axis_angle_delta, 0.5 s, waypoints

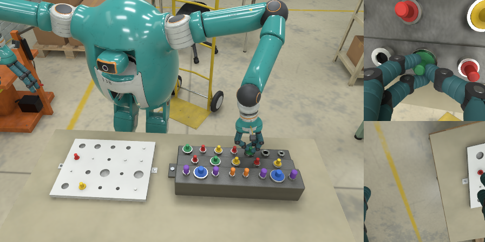R 340 -286 275, 0 0 -100, 0 100 0, 126, tips 0 -75 146, 12 74 147, -12 74 147. L 265 545 74, 3 17 -98, 17 -97 -17, 0, tips 0 7 143, 12 -12 147, -12 0 143. Base. Camera 960 456 830, -71 -17 -69, -23 97 0

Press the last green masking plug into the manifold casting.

right position: 0.1 0.2 0.1; rotation: -0.76 0.65 0.08 0.1; index: 0.0 0.0 0.0; middle: 0.0 0.0 0.0
left position: 0.0 0.1 0.4; rotation: -0.99 0.00 0.17 0.8; thumb: 0.0 -1.1 -0.5; index: 0.0 1.4 -0.5; middle: 0.0 0.2 -0.1
base: -0.1 0.0 0.0
